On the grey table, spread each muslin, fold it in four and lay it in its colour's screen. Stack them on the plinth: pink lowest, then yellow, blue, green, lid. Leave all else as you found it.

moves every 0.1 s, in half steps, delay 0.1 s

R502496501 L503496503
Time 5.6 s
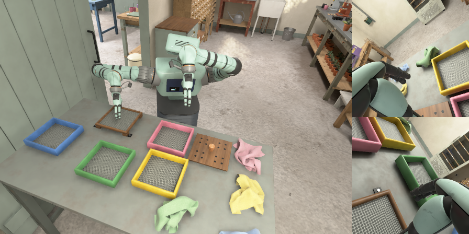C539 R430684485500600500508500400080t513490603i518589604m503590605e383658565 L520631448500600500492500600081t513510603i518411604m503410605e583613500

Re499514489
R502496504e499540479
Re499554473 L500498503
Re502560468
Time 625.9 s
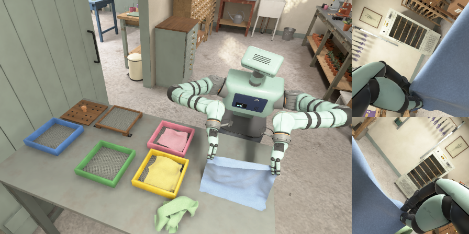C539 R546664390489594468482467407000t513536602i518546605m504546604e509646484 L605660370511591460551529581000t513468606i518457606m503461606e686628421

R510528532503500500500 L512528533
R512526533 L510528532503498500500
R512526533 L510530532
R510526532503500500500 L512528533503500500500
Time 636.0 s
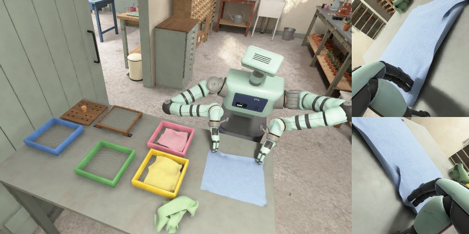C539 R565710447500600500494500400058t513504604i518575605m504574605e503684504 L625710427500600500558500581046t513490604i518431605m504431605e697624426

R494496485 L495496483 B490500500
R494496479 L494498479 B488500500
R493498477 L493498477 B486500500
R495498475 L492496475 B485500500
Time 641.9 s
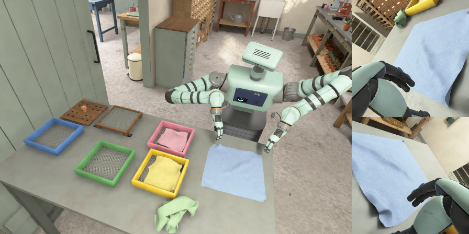C539 R568692454500600500508500400058t513504604i518575605m504574605e505669515 L632692431500600500569500572046t513490604i518431605m504431606e705600458

Re494436513
hold
R500496503500500500500
hold
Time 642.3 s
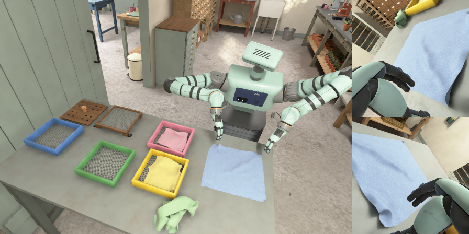C539 R568692454500600500509500400058t513504604i518575605m504574605e503655518 L632692431500600500569500572046t513490604i518431605m504431606e705600458

hold
R497496485500504500500t500504500i500496500m500497500 L501496486500494500500t500501500i500499500m500499500e499510489
R492496468500508500500i500497500m500499500 L499496466500486500500e501520480
R489498453500512500500t500509500i500495500m500498500 L496498448499480502500e496526473
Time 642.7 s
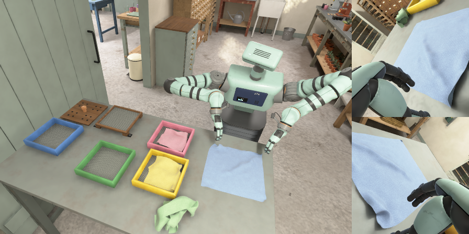C539 R567692451500600500506500400055t513505604i518573605m504573605e504655517 L632692429500600500567500574046t513490604i518431605m504431606e705601457

R484498441500514500500t500501500i500499500 L495498434499478502500e494532469
R482498436500516500500t500506500i500496500m500497500 L494496428499476502500e491534467
R484496438499516502500t500499500i500499500 L494496431500474500500e489536466
R484496438499516502500 L494496431499474502500e486536466
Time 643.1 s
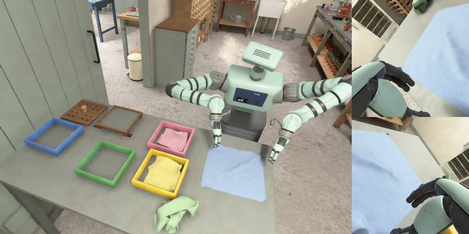C539 R563692438501600501495501400047t513511604i518569605m504571605e507657510 L630692414500600500553500585047t513491604i518430605m504431605e704607452

R484496441497516500500 L495496434499476502500e487536469
R487496453497514500500 L496496448499480502500e487532474
R491498467499510502500 L498496465497486500500e487522481
R495496483 L498496483
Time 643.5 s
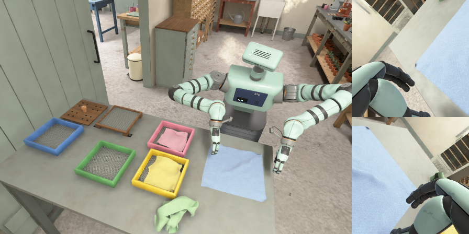C539 R559692425500600501484501401047t513509604i518569605m504570605e512658502 L629692400500600501537500593048t513491604i518430605m504431605e702615445

L500496497
hold
hold
R498508499498504499500 L491508505500496500500
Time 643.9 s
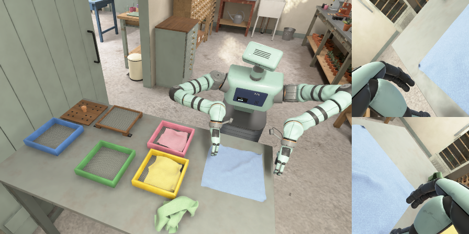C539 R559692425500600500484500401047t513509604i518569605m504570605e512658502 L629692399500600500537500593048t513491604i518430605m504431605e701615445

R495518496498506499500 L480518509500494500500
R491528492499510502500 L470528512500494500500
R489536488499512502500 L460536514499492502500
R489538488497512500500 L460538514499490502500
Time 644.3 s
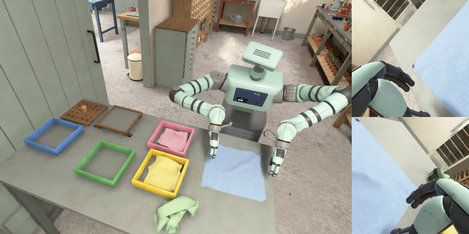C539 R557698423500600500477500403047t513509604i518569605m504570605e512662501 L622698401500600500532500595048t513491604i518430605m504431605e693617442

R492538491497510500500 L466536514499492502500
R497534495 L482532509
R500528500500502500500 L496528505
R503520503500502500500 L502522501500500500500
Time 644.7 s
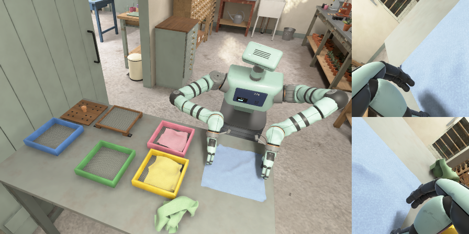C539 R556706421500600499472499404047t513509604i518569605m504570605e513666501 L618706403499600499528501596048t513491604i518430605m504431605e686619440

R503512503 L502512501
L500504503
hold
hold
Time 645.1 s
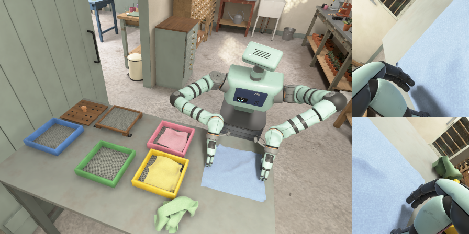C539 R556709421500600499472499404047t513509604i518569605m504570605e513668501 L618709403499600499528501596048t513491604i518430605m504431605e685622439

L503498503
R502498501
R502500501 L502500501
R500502503 L502502501
R500504503 L502504501
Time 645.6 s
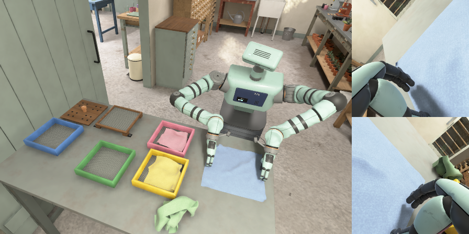C539 R556709421500600499472499404047t513509604i518569605m504570605e513668501 L618709403499600499528501596048t513491604i518430605m504431605e685622438

R500506503 L503506503
R502504501 L503506503e488504498
R502502501 L502504501498500499500e487500500
Le493506497
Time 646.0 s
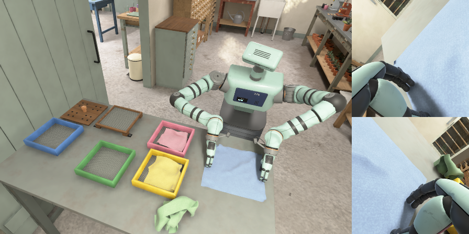C539 R556711421500600499472499404047t513509604i518569605m504570605e513669501 L618711403499600499528501596048t513491604i518430605m504431605e684622438

hold
hold
hold
Rt500503500i500497500m500497500 Lt500497500i500503500m500503500
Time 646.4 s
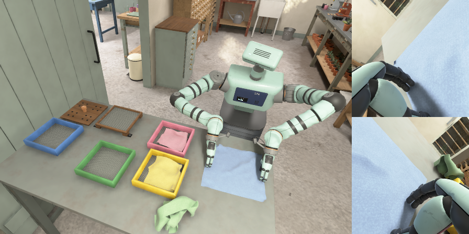C539 R556711421500600499472499404047t513509604i518569605m504570605e513669501 L618711403500600499528501596048t513491604i518430605m504430605e684622438

Rt500508500i500492500m500492500 Lt500491500i500508500m500509500
Rt500512500i500488500m500488500 L502502501t500488500i500512500m500512500
Rt500512500i500488500m500488500 Lt500488500i500512500m500512500
Rt500511500i500495500m500493500 Lt500489500i500505500m500505500
Rt500505500i500495500m500495500 Lt500494500i500505500m500505500
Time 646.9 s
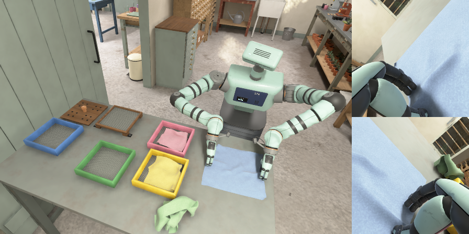C539 R556710421500600499472499404026t512518604i518557605m504558605e513669501 L618710403500600499528501596027t512482605i518442605m504442605e684622438

Rm500497500
Rt500504500 Lt501495500
Rt501505499i500498499 Lt501495499i500503499m500502499
Rt501510498i500495499m500497499 Lt501489497i500507498m500503499
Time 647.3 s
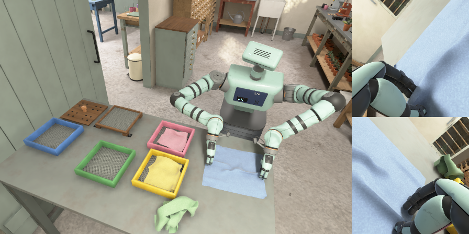C539 R556710421500600499472499404020t512522605i517554605m504554605e513669501 L618710403500600499528501596021t512479605i518446605m504446605e684622438

Rt502514496i500492497m500495498 Lt502485496i500509497m500505498
Ri500493498
Lt501492498
R500498503t500502499 Lt500497499
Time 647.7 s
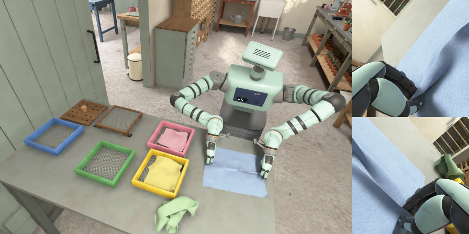C539 R556711421500600499472499404002t514533602i517547603m504550603e513669501 L618711402500600499528501596003t514467602i518452603m504450603e684623438

Rt500500501i500500501m500500501 L502500501t500499500i500501500m500500501
Rt499497501i500501501 Lt500502501i500500501m500499501
Rt499496502i500502501 Lt499504501i500499501
Lt499504501
Rt500496501i500502501 Lt499504501i500498501m500499501
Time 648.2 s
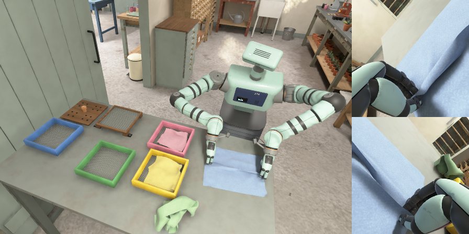C539 R556711421500600499472499404004t513532603i518548604m504549604e513669501 L618711403500600499528501596004t513468602i518453604m504451604e684623438

Rm500500501
R502500501t500498501 Lt500502501i500499501
Rt500503500i500498500m500499500 Lt500497500i500501500m500501500
Rt501508498i500495498m500497499 Lt501492498i500505498m500503499
Rt501510497i500493498m500496499 Lt501491497i500505498
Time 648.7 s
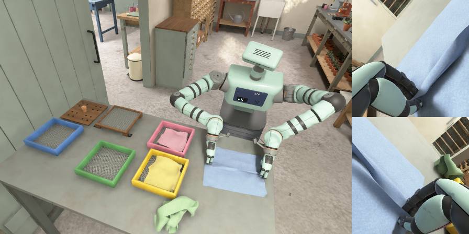C539 R556711421500600499472499404004t513531603i517548604m504549604e513669501 L618711403500600499528501596005t513469603i518453604m504451604e684623438

Li499505498m500503499
Lt501493498
Rt500507498m500498500
Ri499495498
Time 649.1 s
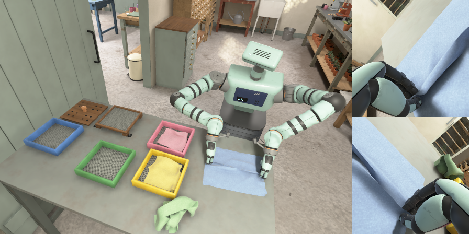C539 R556711421500600499472499404000t513534603i517546604m504545604e513669501 L618711403500600499528501596001t513466603i517454604m504453604e684623438

Rt500508497 Li500506499m500502500
Ri499494498m500498499
Lt501493497i500506498
Rt501508497 Lt501492497i500506498m500503499
Ri500494498 Lt501491497i500506498
hold
R500494500 L500496503
R500488500502500501500 L500490503i499507498
R500480500 L500482500503500500500m500502499
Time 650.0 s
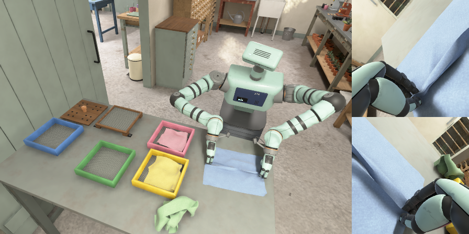C539 R556710421500600499472499404000t513534603i517545604m504544604e513669501 L618710403500600499528501596000t513466603i518454605m504455604e684622438

R502472501 L500474500
R501466498 L501466498499500502500t501491497m500502499
R498462496496502502500 L499462494493502502500
R498458493492502504500 L498458490490502502500
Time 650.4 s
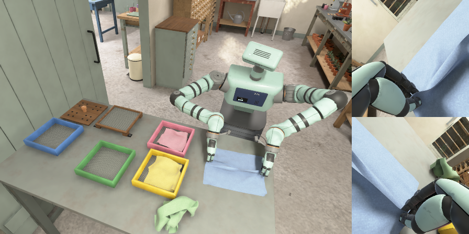C539 R556705420499600499471499404000t513534603i517545604m504544603e513666500 L618705402499600499528501596000t513466603i517454605m504455604e685620439

R498456490490502502500 L496456486490502502500i500508497m500502500
R498452490487502503500 L496454486489502504500
R498454490487502503500 L497454487489502504500
R498464493492500504500 L498462490490500502500t501490497m500503499
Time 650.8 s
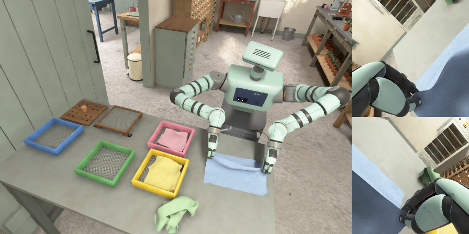C539 R555695418497600491470490405000t513534603i517545604m504544603e513662500 L616696398497600491530510595000t513466603i518455605m504455604e688617441

R498474496495500503500 L498474493493500502500
R500486500
R502494501 L500494500t501490496i499509497
Lm500503499
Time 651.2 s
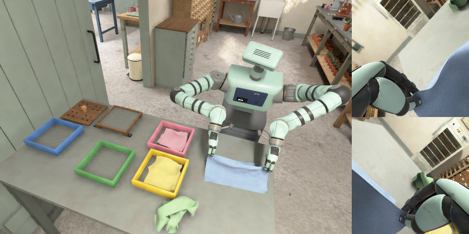C539 R554691416495599487470487406000t513534603i517545604m504544603e513660500 L616691397496599487530514594000t513466603i518454605m503456604e689615442

hold
Lt501489496
R502496501
R500486497497500500500 L500488497497500500500e493496502
R498476493493502502500 L498476490494502501500i499509496m501503499
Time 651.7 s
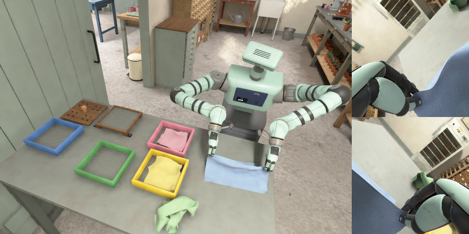C539 R554691416495599487470486406000t513534603i517545604m504544603e513660500 L616691397496599487530514594000t513466604i517455606m503456604e689615442

R496464489490502502500 L496462486490502502500
R496456486489502501500 L495456483489502504500
R495452483487502503500 L494452482489502504500i500510496
R495452483489502504500 L494452479489502504500
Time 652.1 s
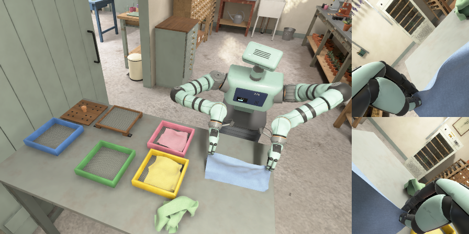C539 R553682412493598479469478408000t513534603i517545604m504544603e514658499 L614682392493598479531522593000t512466604i517454605m504456605e690612444

R495452483489502504500 L494454479487502503500
R496454486489502504500 L494456482489502504500
R496464489490502502500 L496462486492502504500
R498474493493500502500 L498472490493500502500
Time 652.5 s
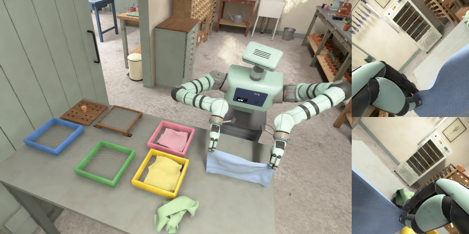C539 R551673408490596472468470410000t513534603i517545604m504544603e515655497 L612673387490596472532529590000t513466604i518455605m504456605e691611445

R500486497496500502500
L500494500
hold
hold
